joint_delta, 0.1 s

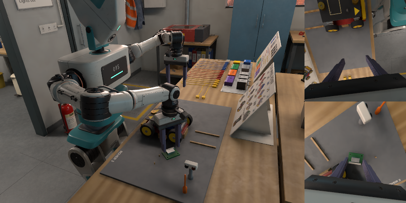R joints 99 27 -105 98 -84 79 -72, 456 -99 55, 0 0 -100, -63 -78 0, 58. L joints 116 71 -97 126 107 -99 146, 340 295 176, 0 0 -100, -100 1 0, 84. Torso joints 367. Base. Camera 732 -789 658, -41 79 -46, 90 43 -5

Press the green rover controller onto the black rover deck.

R498502499502497497502500 L500500500500500500500500 B500500500
